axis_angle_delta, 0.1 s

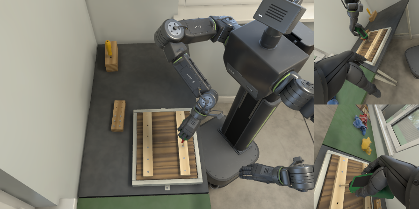R 442 56 994, 7 -18 -98, 91 42 -1, 37, tips 11 0 104, 19 48 107, 3 51 108, -12 53 103, -28 45 93. L 332 343 1017, 0 -1 -100, -50 87 0, 81, tips 13 10 103, 18 -89 104, 3 -90 105, -11 -90 102, -24 -88 86. Base. Camera 808 406 1993, -28 -46 -84, -85 53 0

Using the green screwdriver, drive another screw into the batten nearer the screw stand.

right position: 0.0 -0.2 1.2; rotation: 0.16 0.29 -0.94 0.8; gripper: 2.2; thumb: -0.3 1.8 -0.1; index: -0.2 -0.7 -0.2; middle: 0.0 -0.5 -0.2; ring: 0.1 -0.8 -0.2; little: 0.5 -0.2 -0.1
left position: 0.0 0.0 0.0
base: 0.0 0.0 0.0
